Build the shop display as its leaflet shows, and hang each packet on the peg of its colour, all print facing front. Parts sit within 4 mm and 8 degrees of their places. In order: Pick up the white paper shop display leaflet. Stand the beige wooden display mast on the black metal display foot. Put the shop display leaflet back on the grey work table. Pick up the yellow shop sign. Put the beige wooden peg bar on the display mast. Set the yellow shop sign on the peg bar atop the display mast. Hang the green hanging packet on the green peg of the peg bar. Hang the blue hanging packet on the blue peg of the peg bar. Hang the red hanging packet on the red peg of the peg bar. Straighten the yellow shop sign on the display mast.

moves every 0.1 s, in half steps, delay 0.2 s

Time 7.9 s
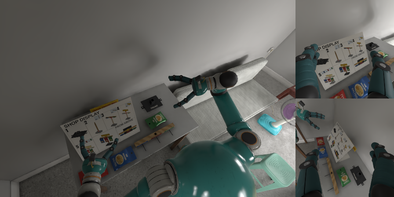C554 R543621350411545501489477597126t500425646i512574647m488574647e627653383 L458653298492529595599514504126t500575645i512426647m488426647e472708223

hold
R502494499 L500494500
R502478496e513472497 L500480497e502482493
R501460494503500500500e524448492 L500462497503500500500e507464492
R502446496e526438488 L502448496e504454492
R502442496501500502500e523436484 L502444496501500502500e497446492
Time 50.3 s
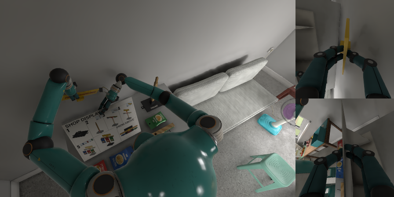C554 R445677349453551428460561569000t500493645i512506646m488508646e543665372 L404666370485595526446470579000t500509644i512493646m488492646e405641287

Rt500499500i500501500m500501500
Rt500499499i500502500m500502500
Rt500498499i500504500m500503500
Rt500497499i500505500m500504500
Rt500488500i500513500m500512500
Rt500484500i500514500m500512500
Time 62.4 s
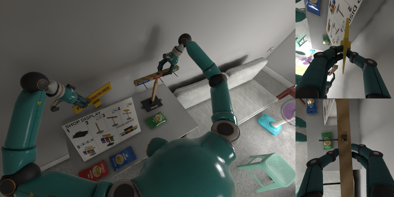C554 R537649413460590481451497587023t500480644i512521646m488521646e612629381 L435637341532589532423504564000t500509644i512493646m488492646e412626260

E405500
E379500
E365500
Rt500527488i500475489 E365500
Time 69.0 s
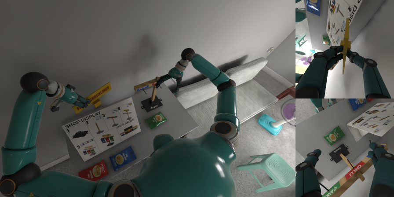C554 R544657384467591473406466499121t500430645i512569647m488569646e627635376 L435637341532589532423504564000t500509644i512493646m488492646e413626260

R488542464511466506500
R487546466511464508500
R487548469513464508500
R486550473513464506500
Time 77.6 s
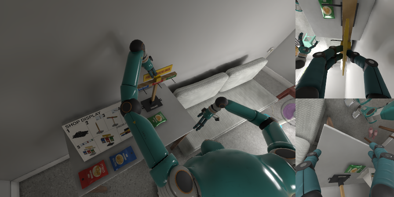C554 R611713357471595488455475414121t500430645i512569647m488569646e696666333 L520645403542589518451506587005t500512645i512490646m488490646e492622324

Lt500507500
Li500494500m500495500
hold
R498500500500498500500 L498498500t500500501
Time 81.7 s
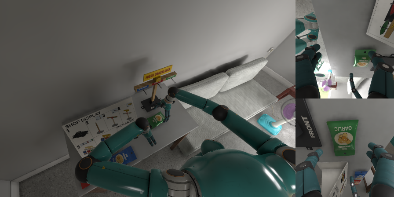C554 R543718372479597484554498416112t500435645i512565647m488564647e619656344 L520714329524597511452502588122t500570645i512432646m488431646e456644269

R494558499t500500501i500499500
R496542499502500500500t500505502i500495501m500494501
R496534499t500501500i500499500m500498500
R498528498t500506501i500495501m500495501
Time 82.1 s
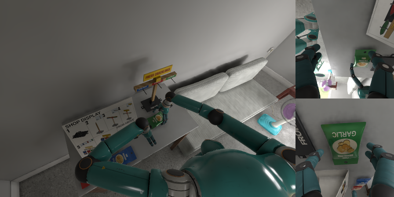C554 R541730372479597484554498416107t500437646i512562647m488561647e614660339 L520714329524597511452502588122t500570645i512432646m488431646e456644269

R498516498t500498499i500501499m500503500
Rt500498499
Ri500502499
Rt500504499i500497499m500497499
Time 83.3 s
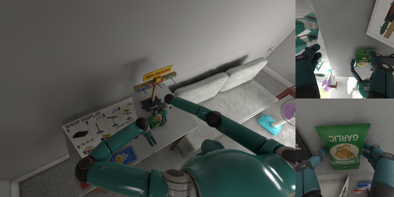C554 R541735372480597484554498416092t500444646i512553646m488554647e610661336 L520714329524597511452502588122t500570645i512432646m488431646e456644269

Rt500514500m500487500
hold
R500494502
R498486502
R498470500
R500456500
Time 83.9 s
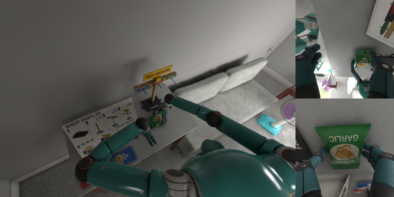C554 R541734372480597485554498416090t500445646i512552646m488553647e611661337 L520714329524597511452502588122t500570645i512432646m488431646e456644269

R500446502
R500442500
R500450500
R500464500
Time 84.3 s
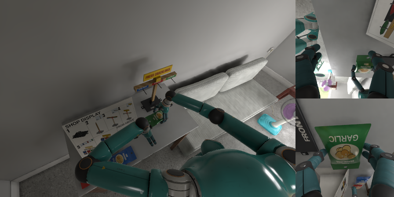C554 R541726372480597485554498416090t500445646i512552646m488553647e614659340 L520714329524597511452502588122t500570645i512432646m488431646e456644269

R500482498
R500494500
hold
hold
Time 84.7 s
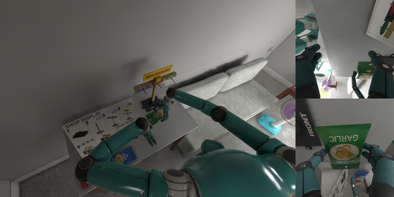C554 R541718372480597485554498416090t500445646i512552646m488553647e617656342 L520714329524597511452502588122t500570645i512432646m488431646e456644269

hold
L483492487502500500500
L462486471502500498500
L442486454
L428490445500500498500
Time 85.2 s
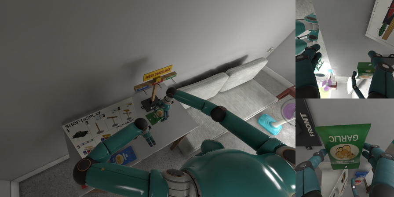C554 R541718372480597485554498416090t500445646i512552646m488553647e617656342 L517713327524596511452502588122t500570645i512432646m488431646e455642267

L421498440498500500500
L421506440
R500500500 L423506440496500503500
L423504438
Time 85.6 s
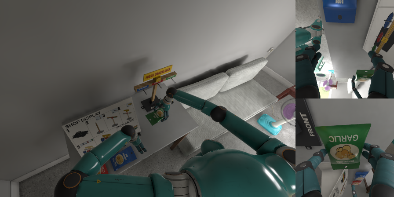C554 R541718372479597485554498416090t500445646i512552646m488553647e617656342 L501711315525596511452503588122t500570645i512432646m488431646e454622253

L423502438498502502500
L427502441500502502500
L451512459502500502500
L478524482502500500500
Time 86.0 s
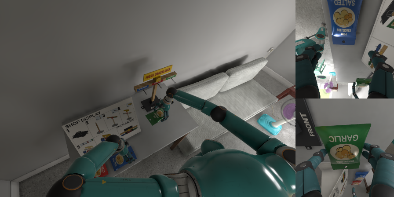C554 R541718372479597485554498416090t500445646i512552646m488553647e617656342 L485712302523597509452503588122t500570645i512432646m488431646e461601249

L495520495
hold
hold
hold
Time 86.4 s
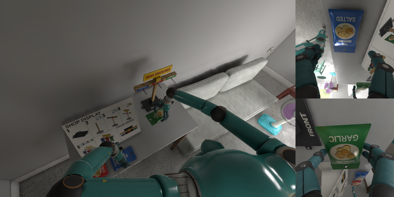C554 R541718372480597485554498416090t500445646i512552646m488553647e617656342 L480716298524597511452502588122t500570645i512432646m488431646e462599248

hold
hold
L500518500t500495500i500506500m500505500
L502538502502498500500
L506558501t500496500i500506500m500505500
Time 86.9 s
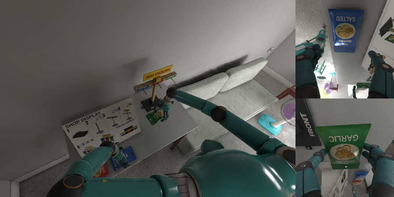C554 R541718372480597485554498416090t500445646i512552646m488553647e617656342 L480716298523597510452502588122t500570645i512432646m488431646e461599248

L506568501500496498500t500497500m500504500
L506558501
L504540501t500501500i500502500m500501500
L504530501t500496501i500505501m500505501
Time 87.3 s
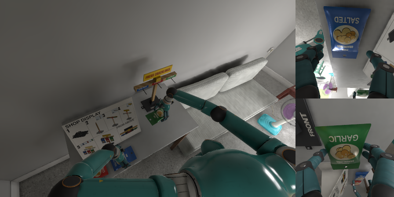C554 R541718372480597485554498416090t500445646i512552646m488553647e617656342 L481725298524596511451502587110t500565646i512438646m488437647e457611248

L502528502t500499500i500501500m500502500
L502516502i500498500m500499500
hold
L500502500
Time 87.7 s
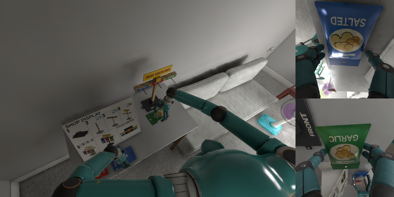C554 R541718372480597485554498416090t500445646i512552646m488553647e617656342 L482734298524596511450503587104t500562646i512441647m488441647e455620248

Lt500496500i500504500m500504500
Lt500488500i500512500m500511500
Li500512500m500511500
Lt500491500i500513501m500511500
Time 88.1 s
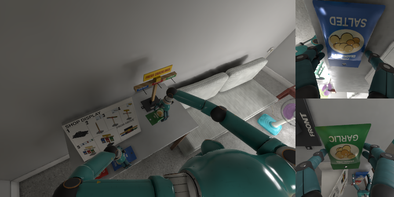C554 R541718372480597485554498416090t500445646i512552646m488553647e617656342 L482736299524596511450503587102t500560646i512440646m488441647e455620248

Lt500504500i500501501m500501500
Lt500499501i500504501m500505501
Lt500492501i500508501m500508501
Lt500487501i500510501m500510501
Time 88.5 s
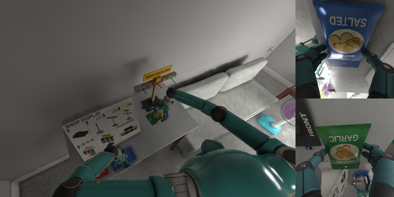C554 R541718372480597485554498416090t500445646i512552646m488553647e617656342 L482736298524596511450503587093t500556646i512446646m488446647e455620248

Li500511501
Lt500487500i500513500m500514500
hold
L498496502
L498486502
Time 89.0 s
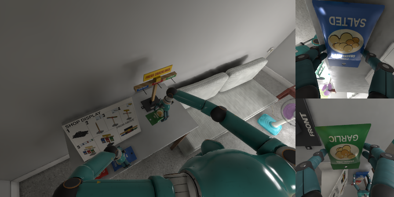C554 R541718372480597485554498416090t500445646i512552646m488553647e617656342 L482735298524596510450503587091t500554646i512447646m488446647e455620248

L500470500
L500456500t500486500i500509500
L500446500
L500442500
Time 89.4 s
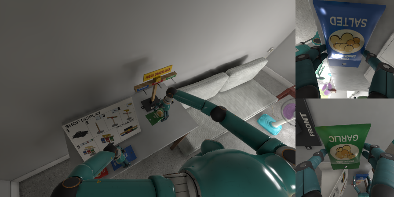C554 R541718372480597485554498416090t500445646i512552646m488553647e617656342 L482731299524596511450503587090t500555646i512449646m488448647e455617248

L500450500
L500464500
L500482500500500500500
hold
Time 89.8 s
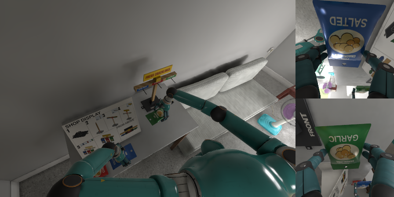C554 R541718372480597485554498416090t500445646i512552646m488553647e617656342 L482720299524596511450502587090t500555646i512449646m488448647e459604248

L500500500
hold
hold
R511494504504508499500e521498514 L504496509508498498500
R522490506510516498500e541500523 L510494520518496499500
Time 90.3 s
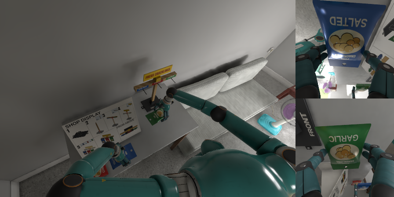C554 R541718372480597485554498416090t500445646i512552646m488553647e617656342 L482718299524596511450502587090t500555646i512449646m488448647e460602248

R533484510514524497500e556504524 L517490533526492497500
R539480513516528499500e564504524 L520488541533488493500
R546478516518530500500 L523488546535486491500
R548478515518532500500 L526488550535486491500
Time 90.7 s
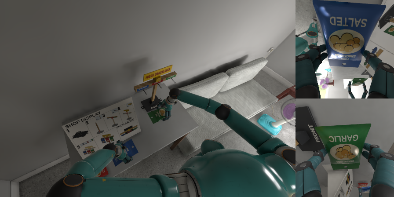C554 R546715374480598495542504409090t500445646i512552646m488553647e625656346 L485717305525593527446491584090t500555646i512449646m488448647e461600248

R548476515519532502500 L528488552535486489500e492516510
R548476515520530506500 L530486551532484488500e490522512
R548476517520528510500 L533484553530482488500e488534502
R548480517520528510500 L533484557530482488500
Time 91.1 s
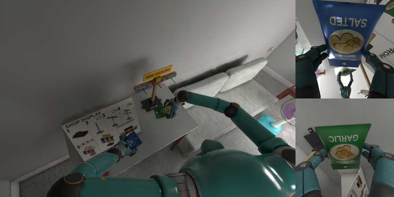C554 R556710378479597515520519404090t500445646i512552646m488553647e639657350 L490714316527581552436474573090t500555646i512449646m488448647e460602249

R546476517521528512500 L533480557530482486500
R546472517521526516500 L535478554530480486500
R544476516520524519500 L537478554528478486500
R542478514520524519500 L537478554528478484500
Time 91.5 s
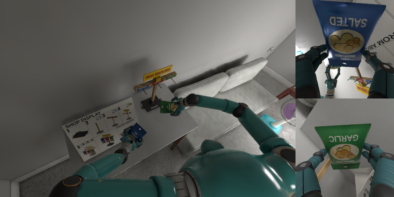C554 R567705382476590535497535407090t500445646i512552646m488553647e653658351 L498709329526564573424467556090t500555646i512449646m488448647e457612248

R540480515520524519500 L537476554528478484500e490598492
R538480515520522520500 L537474552526476485500e497608493
R534480516519520523500 L536472550526476485500
R531482514519520525500 L536472548526476487500
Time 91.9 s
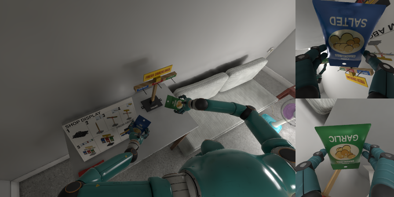C554 R576699386471580553474547416090t500445646i512552646m488553647e666661349 L506704341518544588412467535090t500555646i512449646m488448647e454631246

R527480513519518527500 L534470546526476487500
R525484511519518527500 L531470545524474487500
R521484512519518527500 L526470542524474489500
R516486511518516527500 L524470540526474489500
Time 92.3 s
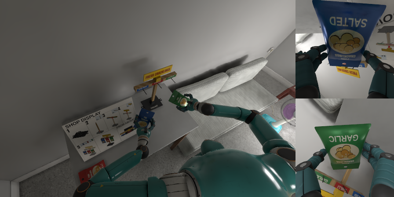C554 R582695389466565568453551428090t500445646i512552646m488553647e675666344 L513697352505526597405473512090t500555646i512449646m488448647e456655248

R514488511518514529500 L522472539526474489500
R512488510518514529500 L519472537526474489500
R508488509518514529500 L515472534527474491500
R503490507518514531500 L510474533527474493500
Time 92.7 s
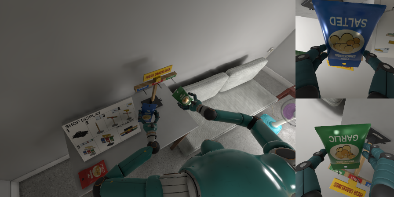C554 R585692391463549579437549440090t500445646i512552646m488553647e681673338 L517691360489509599403480491090t500555646i512449646m488448647e467678254

R500492508516512531500 L506476531527474495500e563556541
R497494507516512531500 L502478530527474495500
R491494506516510531500 L498482529527476495500
R487496505516508531500 L496488529527478495500
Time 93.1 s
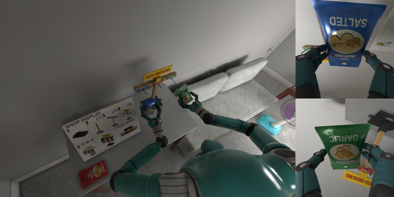C554 R586689394463527589419537454090t500445646i512552646m488553647e682682331 L519684368467488594406491466090t500555646i512449646m488448647e481694263

R485496505517508533500 L492490530520484498500
R481500506517506533500 L489494527508492500500
R473500507517502533500 L491496516
R467500510516500531500
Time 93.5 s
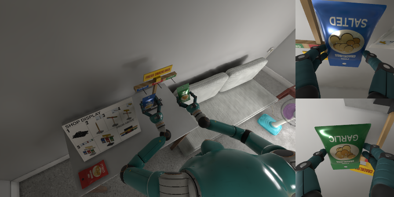C554 R583687395464507593409521464090t500445646i512552646m488553647e677692323 L517681374454475585412500452090t500555646i512449646m488448647e492701271

R462502514518494531500
R457504519520486529500
R454502527520480520500e472494514
R457498533519476513500
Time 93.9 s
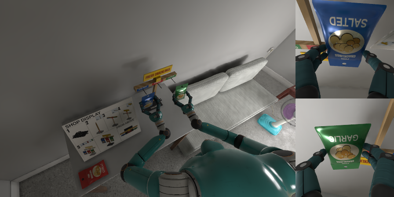C554 R576687398463486592407503463090t500445646i512552646m488553647e668700317 L516681376454474585412500452090t500555646i512449646m488448647e492701272

R466498535511480506500 L500500500502500500500
R477500531504488501500
R489496516
R497498505
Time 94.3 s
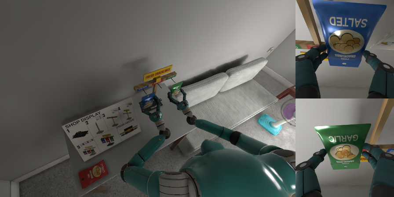C554 R568687404452473584413500451090t500445646i512552646m488553647e662697322 L516681376454474585412500452090t500555646i512449646m488448647e493700272

hold
hold
E508500
E532500
E564500
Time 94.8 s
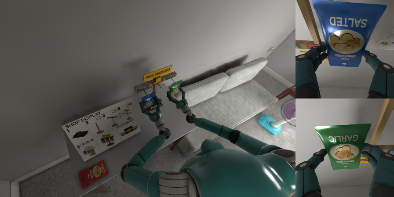C554 R566686406451473583414501449090t500445646i512552646m488553647e661696323 L517681376453474585412501452090t500555646i512449646m488448647e493700272

E596500
E616500
E619500
E605500
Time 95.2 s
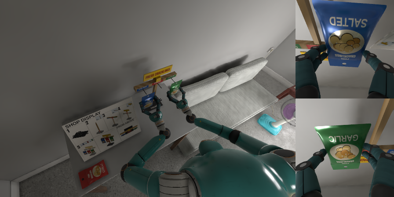C554 R566686406451473583414501449090t500445646i512552646m488553647e661696323 L517681376454474585412501452090t500555646i512449646m488448647e493700272

E574500
hold
hold
hold
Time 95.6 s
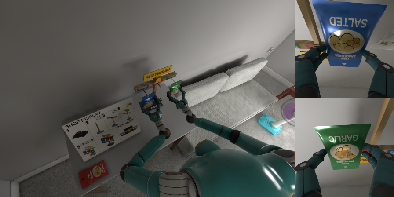C554 R566686406451473583414501449090t500445646i512552646m488553647e661696323 L516681376454474585412501452090t500555646i512449646m488448647e493700272

hold
hold
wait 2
R496504502501500503500 L496500507
R494508506 L491502511
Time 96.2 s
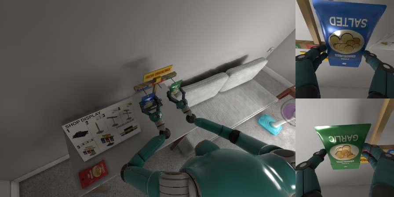C554 R566686406451473583414501449090t500445646i512552646m488553647e661696323 L516681376454474585412501452090t500555646i512449646m488448647e493700272

R493508507499498502500 L490502513
R494502510 L493502512
R494500510 L493502512
R494502510 L493502512
